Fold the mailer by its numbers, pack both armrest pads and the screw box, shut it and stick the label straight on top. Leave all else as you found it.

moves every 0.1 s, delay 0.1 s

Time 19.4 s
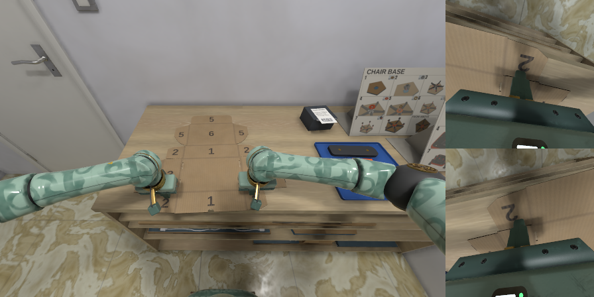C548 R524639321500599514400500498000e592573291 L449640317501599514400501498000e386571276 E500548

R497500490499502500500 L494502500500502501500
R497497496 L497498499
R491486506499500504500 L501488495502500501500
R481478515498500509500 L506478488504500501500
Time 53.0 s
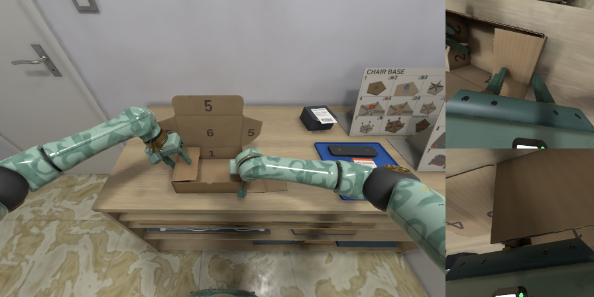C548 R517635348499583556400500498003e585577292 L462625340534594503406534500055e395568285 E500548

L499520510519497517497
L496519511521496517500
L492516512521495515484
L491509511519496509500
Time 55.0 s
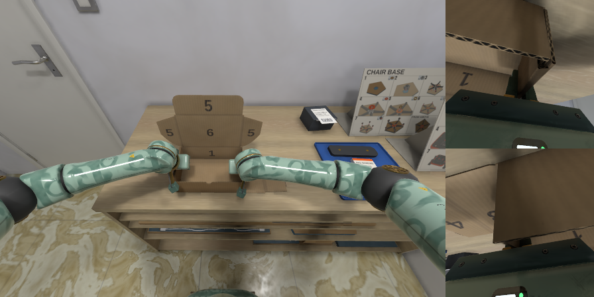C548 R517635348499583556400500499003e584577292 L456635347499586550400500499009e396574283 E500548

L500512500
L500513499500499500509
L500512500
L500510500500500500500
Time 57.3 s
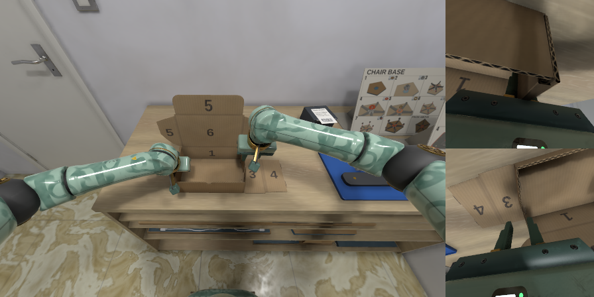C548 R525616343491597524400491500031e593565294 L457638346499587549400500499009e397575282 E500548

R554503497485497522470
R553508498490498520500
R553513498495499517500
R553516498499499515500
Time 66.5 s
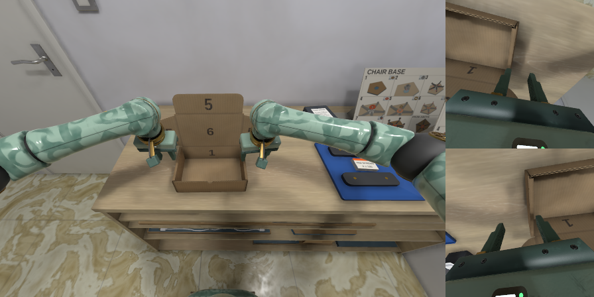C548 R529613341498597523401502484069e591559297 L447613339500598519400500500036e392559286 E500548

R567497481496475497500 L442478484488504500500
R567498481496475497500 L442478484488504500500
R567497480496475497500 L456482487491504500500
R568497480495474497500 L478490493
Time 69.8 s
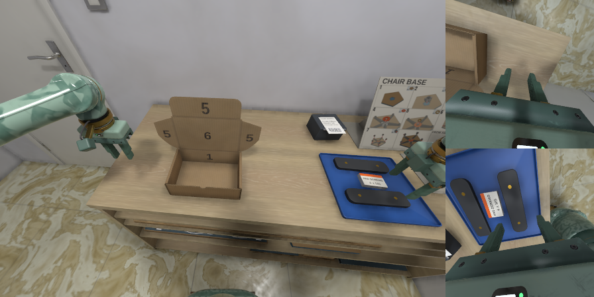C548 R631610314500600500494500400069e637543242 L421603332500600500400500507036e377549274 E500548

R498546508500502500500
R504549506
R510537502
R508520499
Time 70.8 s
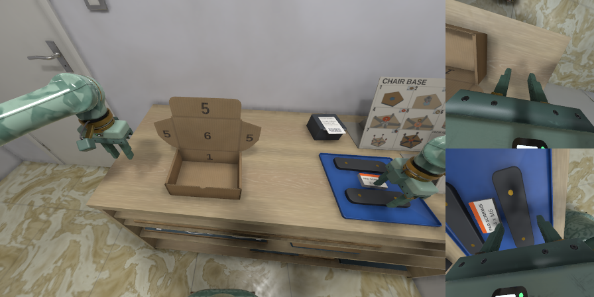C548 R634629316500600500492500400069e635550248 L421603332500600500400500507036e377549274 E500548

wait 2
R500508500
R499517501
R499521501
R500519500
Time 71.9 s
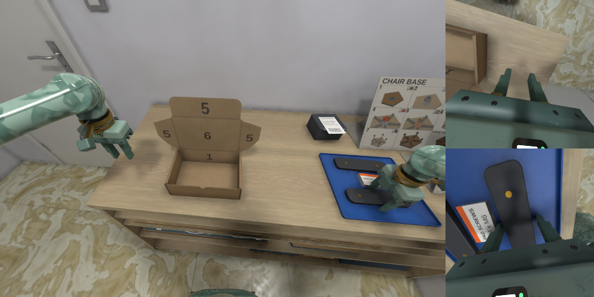C548 R633638316500600500492500400069e633554250 L421603332500600500400500507036e377549274 E500548

R500499500500500500460
R500499500500500500490
R500497500500500500490
R500486500500500500490
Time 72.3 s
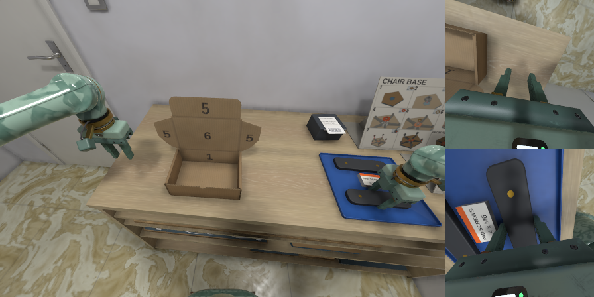C548 R633638316500600500492500400055e633554250 L421603332500600500400500507036e377549274 E500548

R500473500
R500467500
R500469500
R500480500
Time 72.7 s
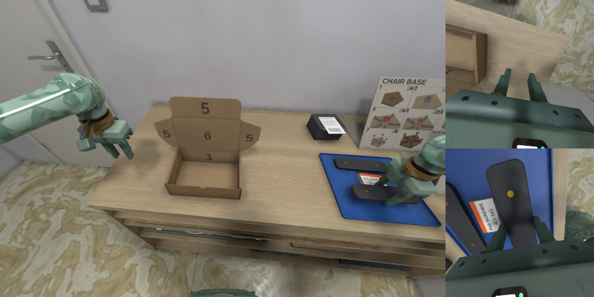C548 R633628317500600500492500400055e635551248 L421603332500600500400500507036e377549274 E500548

hold
hold
hold
R473495504
R447491509
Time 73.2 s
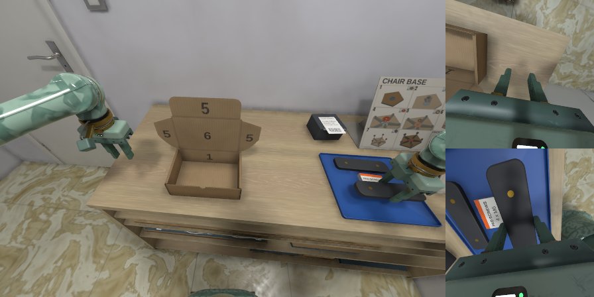C548 R633625316500600500492500400055e635549247 L421603332500600500400500507036e377549274 E500548

R436488511
R437489511
R437489511e489506528
R436489510500499500500
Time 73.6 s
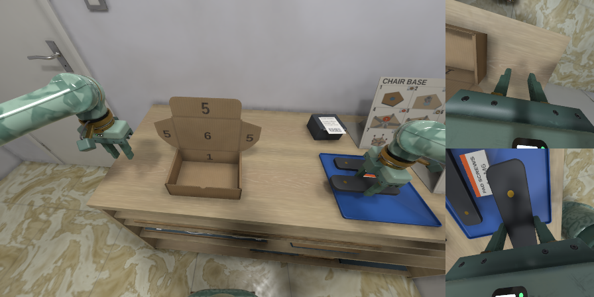C548 R610620320500600500492500400055e633552253 L421603332500600500400500507036e377549274 E500548

R436489510
R436490510500499501500
R437490510
R438490510
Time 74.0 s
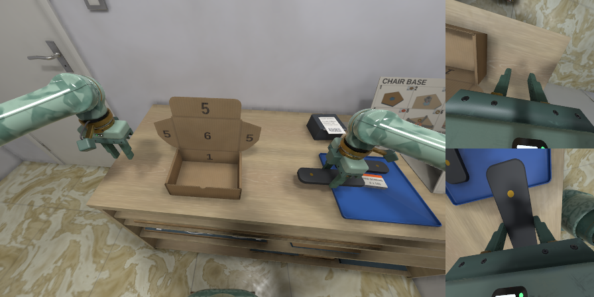C548 R582616325501600500493500400055e626555267 L421603332500600500400500507036e377549274 E500548

R437492509
R436493508500499500500
R436495507
R436497507
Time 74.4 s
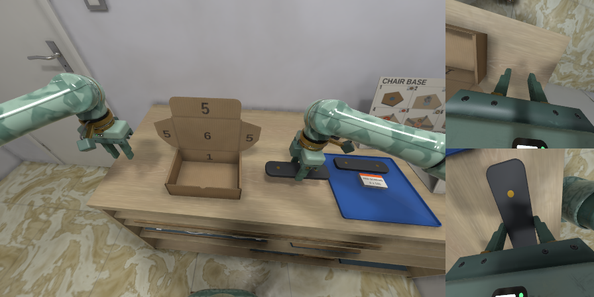C548 R555613328501600500494500400055e612557284 L421603332500600500400500507036e377549274 E500548

R436498506
R435499506
R436499506
R435499506
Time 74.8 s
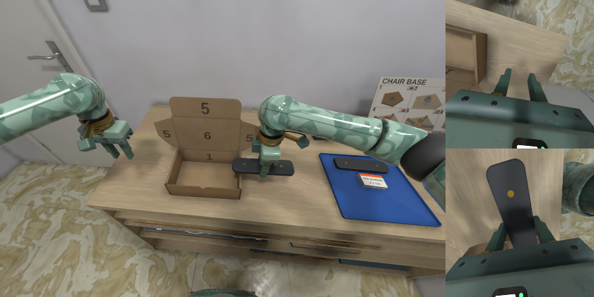C548 R528612331501600500494500400055e591557297 L421603332500600500400500507036e377549274 E500548

R435499506
R436500506
R438503505
R443509505
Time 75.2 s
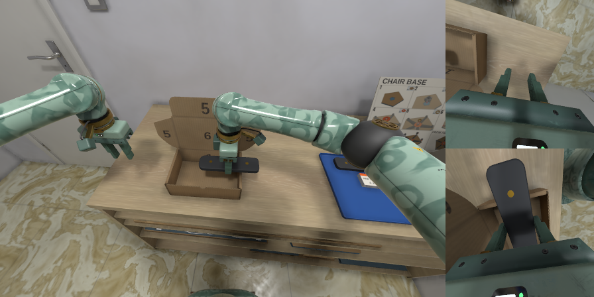C548 R500612334501600499494499400055e566557304 L421603332500600500400500507036e377549274 E500548

R464524503
R487540501
R500549500
R502547500
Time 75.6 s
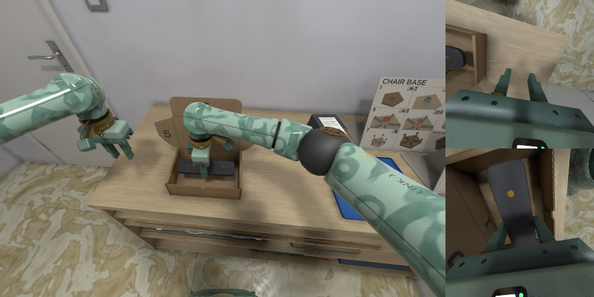C548 R484622335501600500494500400055e548562302 L421603332500600500400500507036e377549274 E500548

R501535500
R502522500
R503510499
R502503499
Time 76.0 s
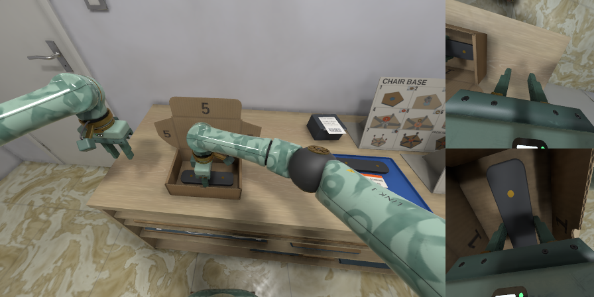C548 R484637335500600500494500400055e545570298 L421603332500600500400500507036e377549274 E500548

R501500500
hold
R500499500500500500517
hold
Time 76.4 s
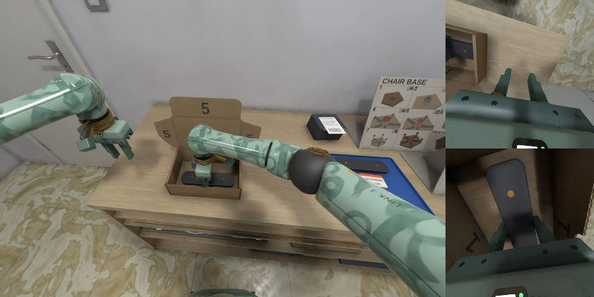C548 R484638335500600500494500400055e545570298 L421603332500600500400500507036e377549274 E500548

hold
hold
R501496499
R501478500
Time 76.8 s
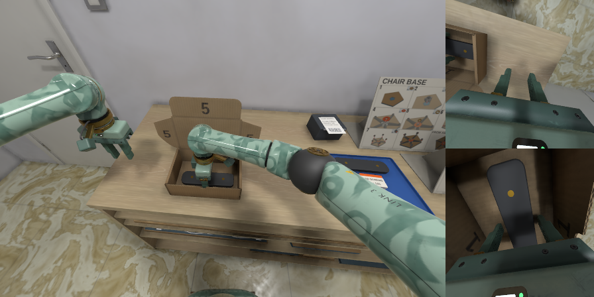C548 R484638335500600500494500400072e545570298 L421603332500600500400500507036e377549274 E500548

R500458500
R501447500
R506449500500500500492
R526463499499500499500
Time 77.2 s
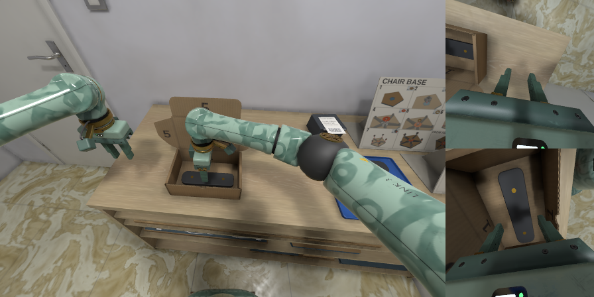C548 R484621335500600501494501400072e548564301 L421603332500600500400500507036e377549274 E500548

R547478498499500498500
R560490497499501498500
R566495497499501498500
R566498496499501497500
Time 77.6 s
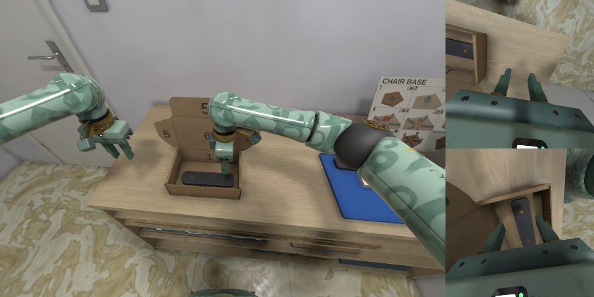C548 R504612334502600500493501400064e566558304 L421603332500600500400500507036e377549274 E500548

R567499496499501497500
R567500497499501497500
R566500498499500497500
R566501500499500497500
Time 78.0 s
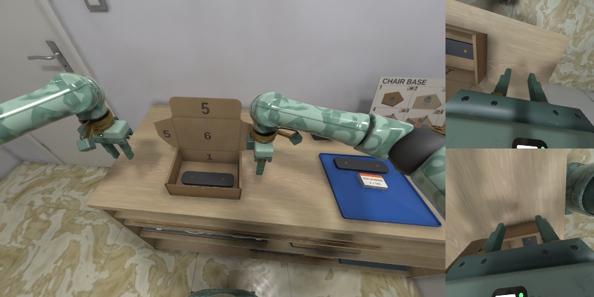C548 R532612334506600500492501400064e589556299 L421603332500600500400500507036e377549274 E500548

R565503504499501497500
R566505508499501497500
R564507511499501497500
R564508512
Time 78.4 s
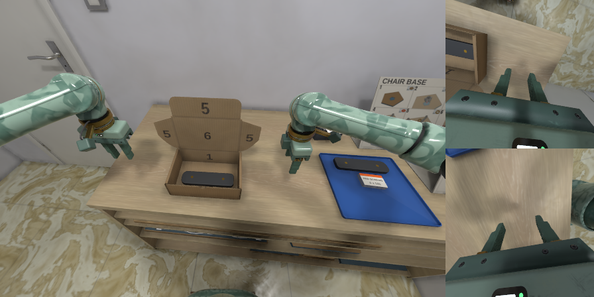C548 R560613336509600499492500400064e606555289 L421603332500600500400500507036e377549274 E500548

R563507513500501497500
R563507513500501497500
R562507513500501497500
R563508513500501497500
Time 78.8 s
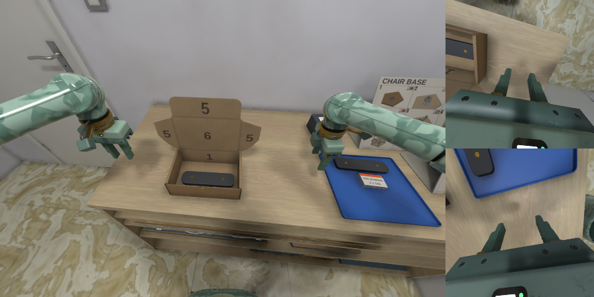C548 R586617342512599498490499400064e615556281 L421603332500600500400500507036e377549274 E500548

R563508513500500497500
R563507513500500497500
R562508513500501497500
R561509513501501497500
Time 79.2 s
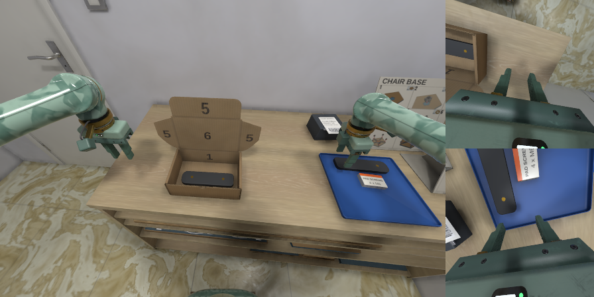C548 R613620348516599497489499401064e617557279 L421603332500600500400500507036e377549274 E500548

R557512512501500497500
R543519507
R527524502
R513517500
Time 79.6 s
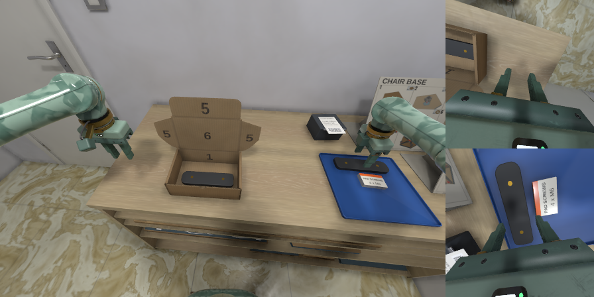C548 R635627352518598497489499401064e611559283 L421603332500600500400500507036e377549274 E500548

hold
R499500501
hold
R499501501
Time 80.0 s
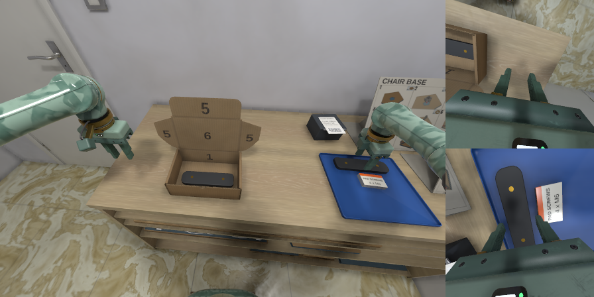C548 R637630352519598498489500401064e609561285 L421603332500600500400500507036e377549274 E500548

R499507502500501500500
R499513503
R499517502
R500517500500500499500
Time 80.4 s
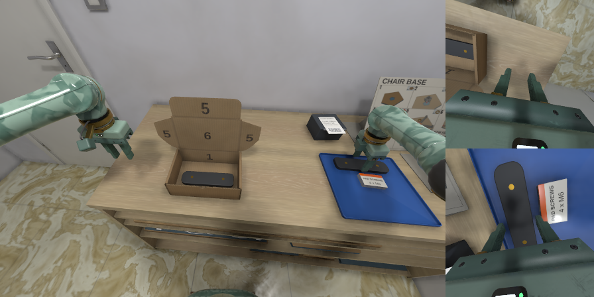C548 R637634353518598498488500401064e605562287 L421603332500600500400500507036e377549274 E500548

R500511499
hold
hold
R500500500500500500460
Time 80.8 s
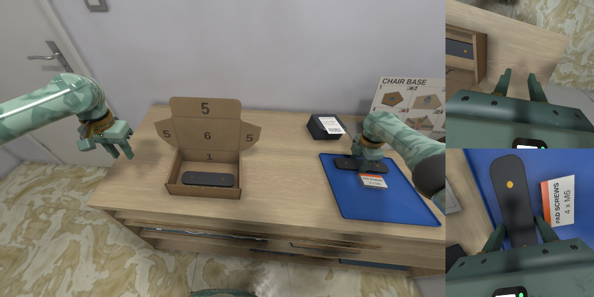C548 R636638353519598498488500401064e601564290 L421603332500600500400500507036e377549274 E500548

R500500500500500500460
R500499500500500500460
R500499499500500500490
R500497499500500500490
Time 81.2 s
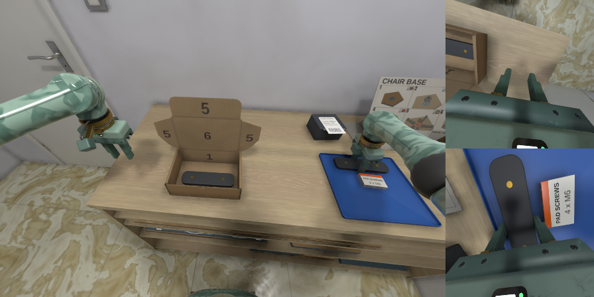C548 R636638354519598497488500401055e601564290 L421603332500600500400500507036e377549274 E500548

R500486500500500500490
R500474501
R500468500
R500469500
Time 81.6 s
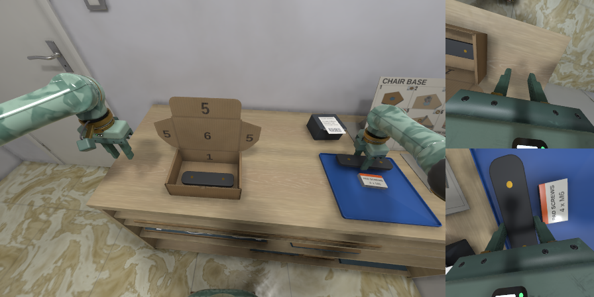C548 R637631354519598498488500401055e605562287 L421603332500600500400500507036e377549274 E500548

R500480499
hold
hold
R500499500
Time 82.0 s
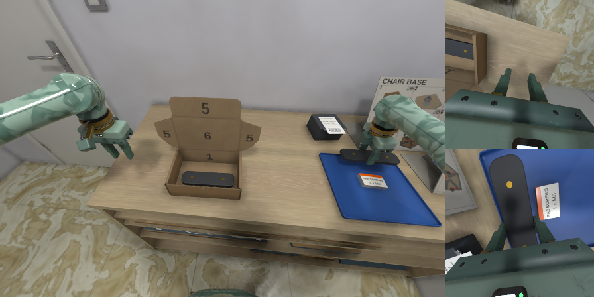C548 R637624353519598497488500401055e610559285 L421603332500600500400500507036e377549274 E500548

R496498499
R476495495
R455492490e520497481
R443490485500499500500e518495483
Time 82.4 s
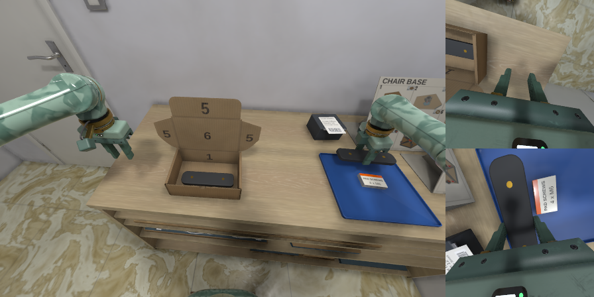C548 R630623352520598498488500401055e612559283 L421603332500600500400500507036e377549274 E500548

R439490484e510496490
R437490484499499501500e503498496
R436490484499499501500e499497502
R435490484500499501500
